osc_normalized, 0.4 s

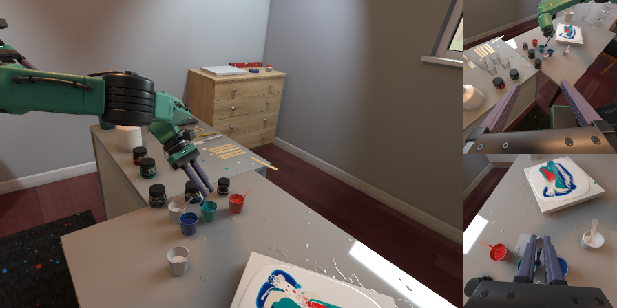R 343 -549 905, -25 -69 -68, -85 49 -18, 13. L 414 19 1130, 0 -80 -60, -99 -10 14, 80. Camera -284 -712 1362, 88 14 -46, 20 -98 8

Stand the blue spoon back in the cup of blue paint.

[-0.222, 0.089, -0.098, 0.314, -0.019, -0.124, 0.77, 0.000, 0.000, 0.000, 0.000, 0.000, 0.000, -1.00]
